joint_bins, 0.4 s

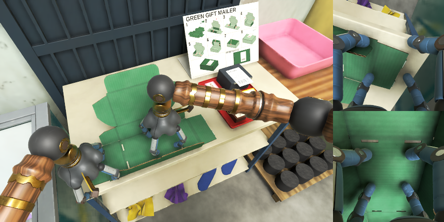R joints 23 52 -75 82 50 -96 -75, 714 -45 841, 0 0 -100, -59 81 0, 93, tips 0 -57 179, 57 0 178, 1 56 179, -57 0 178. L joints 50 58 -89 92 62 -85 3, 708 228 849, 5 -12 -99, -79 60 -12, 103, tips 0 62 179, 62 1 179, 0 -61 178, -62 0 178. Torso joints 393. Base. Camera 362 152 1530, 53 -32 -78, -53 -85 0

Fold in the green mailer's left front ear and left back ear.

128 128 128 128 128 128 128 124 128 128 128 128 128 129 128 128 128 128 128 129 101 132 146 90 156 127 119 135 128 128 128 128 128 128 128 128 128 128 128 128 129 128 128 128
